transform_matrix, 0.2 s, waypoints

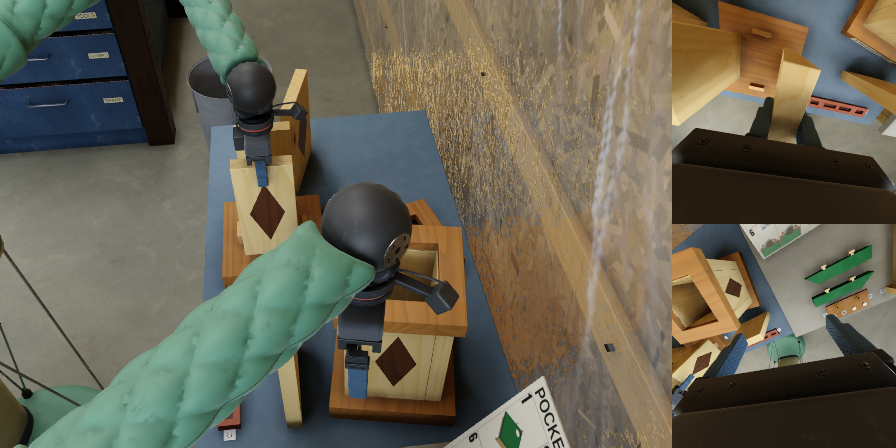R 870 -172 512, 0 0 -100, 0 -100 0, 110. L 624 331 308, 0 0 -100, 22 -98 0, 30. Camera 901 -590 1175, -10 67 -73, 99 12 -2
right matrix: 1.000 -0.001 -0.002 0.870 -0.001 -1.000 -0.002 -0.172 -0.002 0.002 -1.000 0.512; gripper: 0.110
left matrix: 0.975 0.222 -0.004 0.624 0.222 -0.975 0.001 0.331 -0.003 -0.002 -1.000 0.308; gripper: 0.030

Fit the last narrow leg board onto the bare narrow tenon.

left matrix: 0.975 0.222 -0.004 0.624 0.222 -0.975 0.002 0.331 -0.003 -0.002 -1.000 0.301; gripper: 0.000
